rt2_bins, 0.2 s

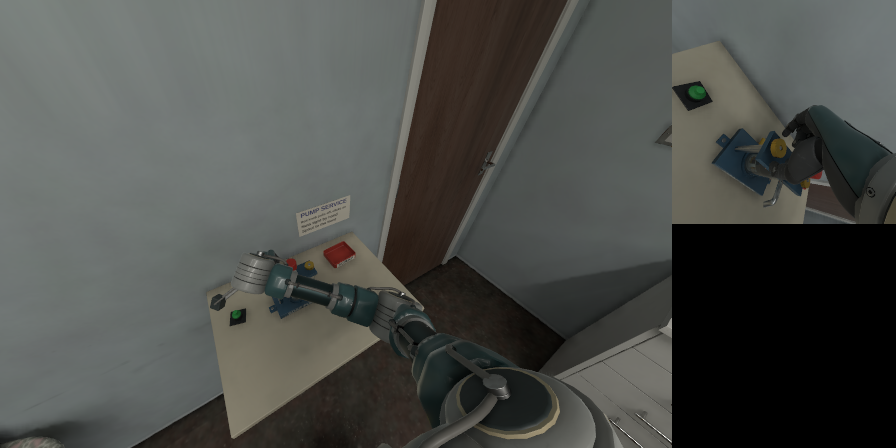R 572 -80 1053, 4 -35 -94, 100 10 1, 29, tips 15 17 124, 15 77 125, 7 43 74, -10 40 66, -21 39 60. Base. Camera 128 -44 1621, 66 -37 -65, -49 -87 0

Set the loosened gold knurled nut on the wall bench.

0 128 128 126 128 128 128 196 128 132 128 128 124 128 128 128 128 128 128 128 128 128 128 128 128 128
